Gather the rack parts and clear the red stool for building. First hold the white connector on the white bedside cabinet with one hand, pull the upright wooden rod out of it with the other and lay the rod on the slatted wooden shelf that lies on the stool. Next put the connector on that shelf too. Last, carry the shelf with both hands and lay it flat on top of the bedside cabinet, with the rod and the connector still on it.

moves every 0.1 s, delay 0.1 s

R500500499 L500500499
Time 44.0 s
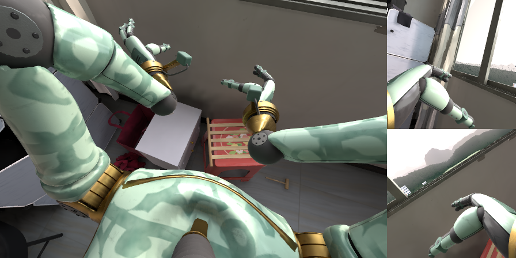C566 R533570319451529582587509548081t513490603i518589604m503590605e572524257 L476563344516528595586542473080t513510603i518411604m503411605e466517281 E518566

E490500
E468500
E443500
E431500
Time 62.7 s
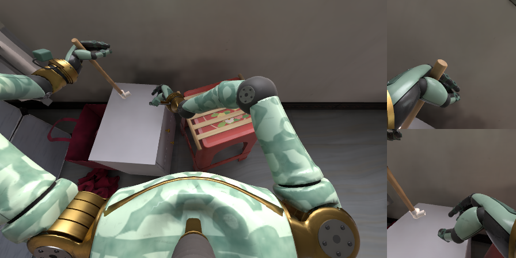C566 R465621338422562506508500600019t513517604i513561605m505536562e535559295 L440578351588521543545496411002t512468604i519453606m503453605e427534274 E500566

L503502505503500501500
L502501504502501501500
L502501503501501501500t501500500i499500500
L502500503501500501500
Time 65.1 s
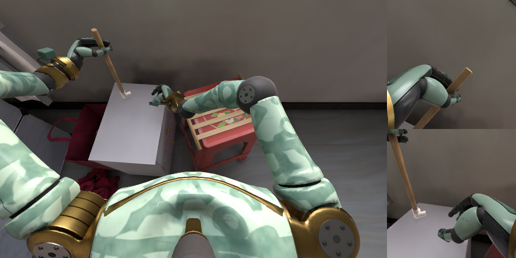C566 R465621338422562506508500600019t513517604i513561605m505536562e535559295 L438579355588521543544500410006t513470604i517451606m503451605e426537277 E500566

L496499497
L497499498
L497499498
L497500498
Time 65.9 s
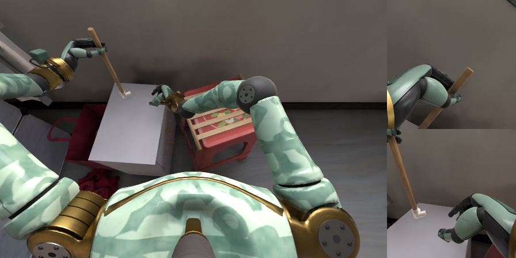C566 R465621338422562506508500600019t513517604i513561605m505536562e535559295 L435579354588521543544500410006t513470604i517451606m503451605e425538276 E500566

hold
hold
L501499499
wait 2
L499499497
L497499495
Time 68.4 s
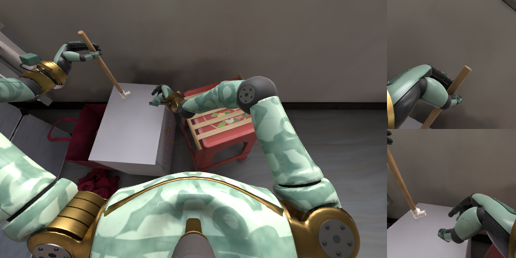C566 R465621338422562506508500600019t513517604i513561605m505536562e535559295 L431579351588521543544500410015t512474604i517447605m503447605e423538275 E500566

hold
hold
L500500499501500499500
L499500498501500498500
L497500497502500496500
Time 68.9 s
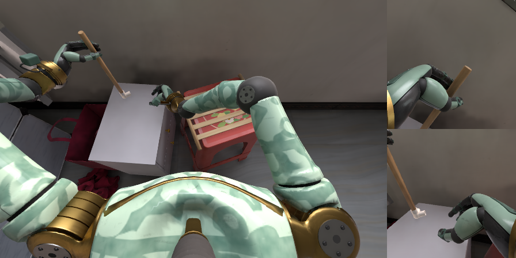C566 R465621338422562506508500600019t513517604i513561605m505536562e535559295 L431579351588520543544500410020t512477604i517445606m503444605e423538275 E500566

L496501497503500495500
L496501498503500495500
L496500498502500495500
L497500497502500496500
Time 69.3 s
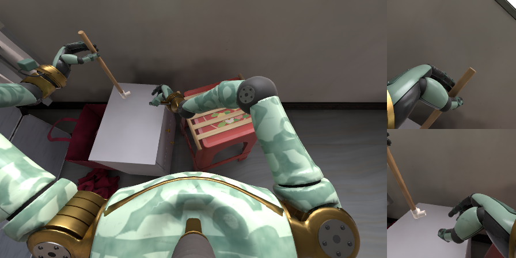C566 R465621338422562506508500600019t513517604i513561605m505536562e535559295 L429580350589512544544500410020t512477604i517445606m503444605e421541275 E500566

hold
hold
hold
L502499499
L502499500t500496500i500505500m500504500
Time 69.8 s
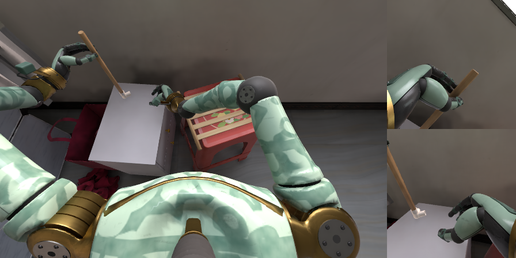C566 R465621338422562506508500600019t513517604i513561605m505536562e535559295 L428580350589508544544500410020t512477604i517445606m503444605e420542274 E500566

Lt500495500i500506500m500505500
Lt500495500i500506500m500505500
Lt500495500i500506500m500505500
Lt500501500i500501500m500505500
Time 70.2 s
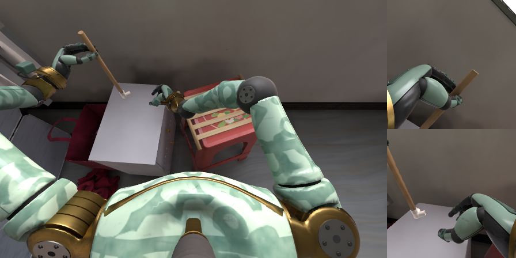C566 R465621338422562506508500600019t513517604i513561605m505536562e535559295 L429580350589508544544500410012t513474605i517449606m503448605e420542275 E500566

Lt501496498i500504498m500501499
Lt501491497i500506497m500501498
Li500505498
hold
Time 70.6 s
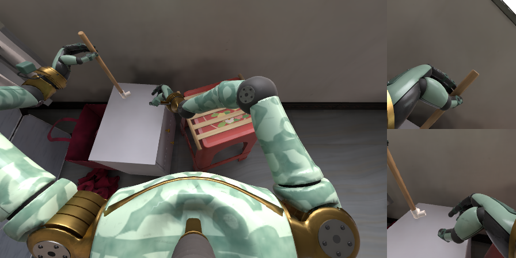C566 R465621338422562506508500600019t513517604i513561605m505536562e535559295 L429580350589508544544500410011t513474604i518451605m503450605e420542275 E500566

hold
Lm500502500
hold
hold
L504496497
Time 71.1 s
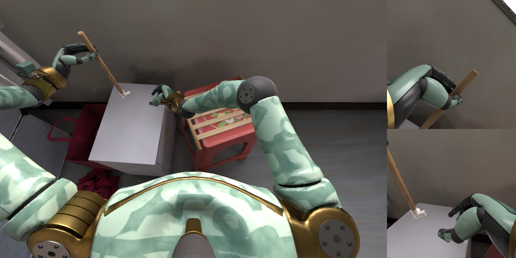C566 R465621338422562506508500600019t513517604i513561605m505536562e535559295 L429580350589508544544500410011t513473604i518451605m503449605e420542275 E500566

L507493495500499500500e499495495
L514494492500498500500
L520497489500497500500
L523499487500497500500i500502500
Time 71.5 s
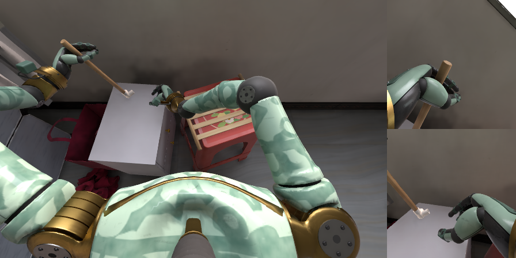C566 R465621338422562506508500600019t513517604i513561605m505536562e535559295 L432578349589508545546500411002t513468603i518455604m503451605e420539272 E500566

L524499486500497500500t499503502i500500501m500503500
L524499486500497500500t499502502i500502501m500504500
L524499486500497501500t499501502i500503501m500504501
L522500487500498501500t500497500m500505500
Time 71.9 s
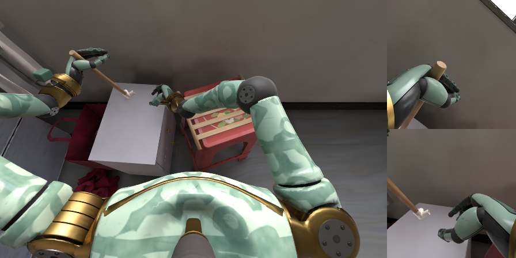C566 R465621338422562506508500600019t513517604i513561605m505536562e535559295 L442578343586508550551500414001t513468604i518455605m503453605e421534268 E500566

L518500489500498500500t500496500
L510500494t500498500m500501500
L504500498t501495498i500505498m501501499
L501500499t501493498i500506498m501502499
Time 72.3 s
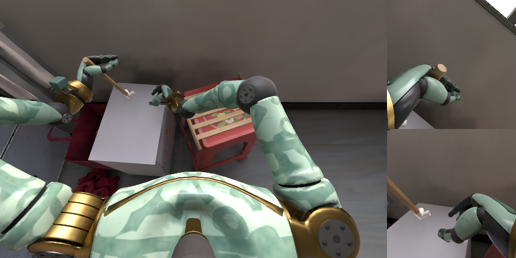C566 R465621338422562506508500600019t513517604i513561605m505536562e534559295 L449578340584509553554500416000t512467605i518457606m503458605e423531267 E500566

Lt501495499i500504499
L500502500501500501500t501496499m500501500
L500506501503500502500i499503499
L500511503503500502500m500501500
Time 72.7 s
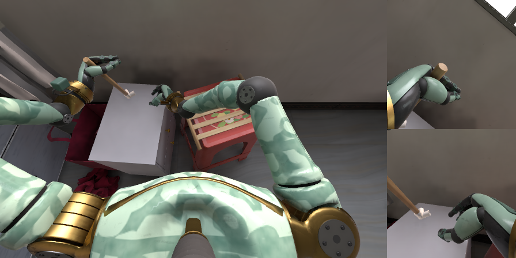C566 R465621338422562506508500600019t513517604i513561605m505536562e534559295 L449579340584509553553501415000t512466605i518459605m504458605e423532268 E500566

L500513504503500501500
L500513503
L500511502499500500500
L501505500497500499500
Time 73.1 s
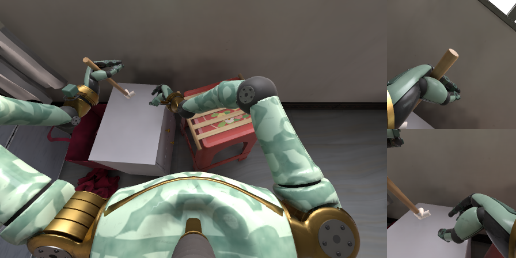C566 R465621338422562506508500600019t513517604i513561605m505536562e535559295 L448584341584508553553505415000t512466604i518458605m504459605e421537272 E500566

L503499498495500497500
L504495497494500496500
L503493497493500496500t500496499i500502499
L503493496492500496500
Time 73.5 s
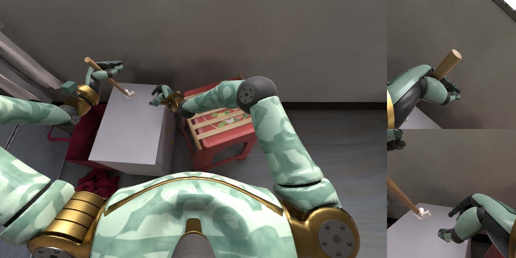C566 R465621338422562506508500600019t513517604i513561605m505536562e535559295 L449584341585508553553496415000t512466604i518458605m504459605e422536271 E500566

L504493496492500495500
L505493496492500495500
L504493496491500495500
L504494496491500495500t501496499
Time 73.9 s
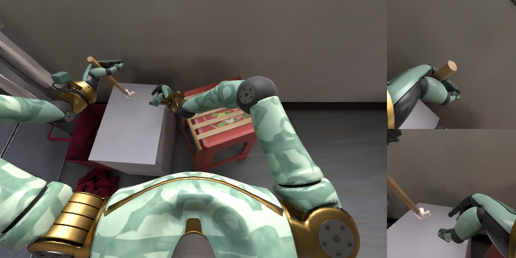C566 R465621338422562506508500600019t513517604i513561605m505536562e535559295 L451581340585509552552481417000t512467605i518460605m504459605e424531268 E500566

L504494496492500495500
L504495497494500496500t501493497i500504498m500502499
L503496497495500497500t501492497
L502498498497500498500t501494498i500501500
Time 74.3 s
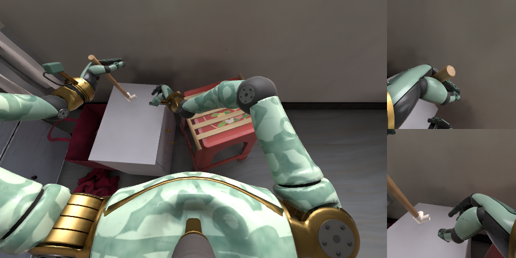C566 R465621338422562506508500600019t513517604i513561605m505536562e534559295 L452579339586509551551468420000t512466604i518461604m504459605e425527264 E500566

Lt502492498i499502499
hold
L501499499500500500500i499505498
hold
hold
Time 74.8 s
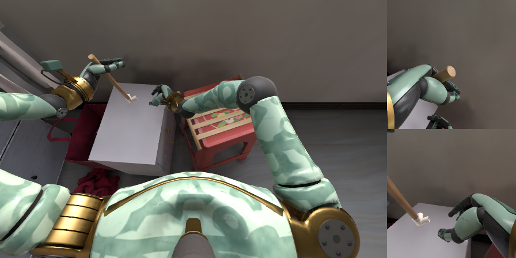C566 R465621338422562506508500600019t513517604i513561605m505536562e534559295 L452579338586508551550466421000t511466605i518461604m504459605e425527263 E500566

L501499497500498500500
L502498495499497499500
L504497494499495499500
L504497492498493499500t502494499i499500500m500501500
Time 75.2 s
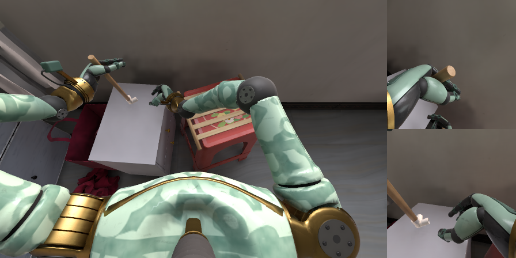C566 R465621338422562506508500600019t513517604i513561605m505536562e534559295 L452578338584508553552465422000t511466605i518461604m504459605e426526263 E500566

L504497490498492499500
L504497490498492499500t502495499
L504497490498493498500m500500499
L504497490498495498500t501496499i500502500
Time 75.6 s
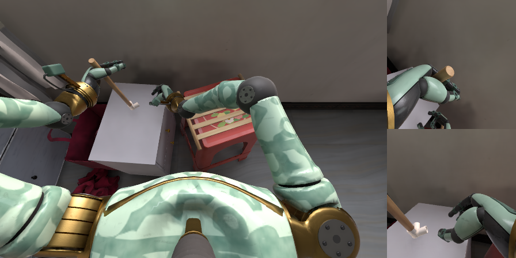C566 R465621338422562506508500600019t513517604i513561605m505536562e534559295 L453577334578508562560462430000t512465605i518459605m504459605e431521261 E500566

L504498491
L505498491499499499500t501495498i500503499m500501500
L504498493499500499500t502493497i499504498m500502499
L503498494i499505498
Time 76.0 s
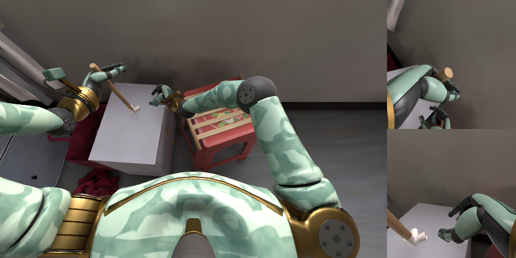C566 R465621338422562506508500600019t513517604i513561605m505536562e534559295 L455576331575508566563459434000t512465605i518458606m504458605e434519258 E500566

L502499496499500500500m500503499
Lt502493498
hold
hold
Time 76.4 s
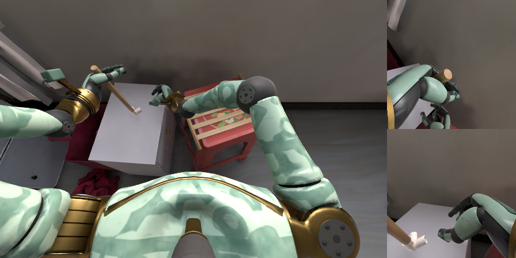C566 R465621338422562506508500600019t513517604i513561605m505536562e534559295 L455576329575509566563458434000t512464604i517458605m503459605e435518257 E500566

Li500508497m500503499
hold
L500500500
hold
hold
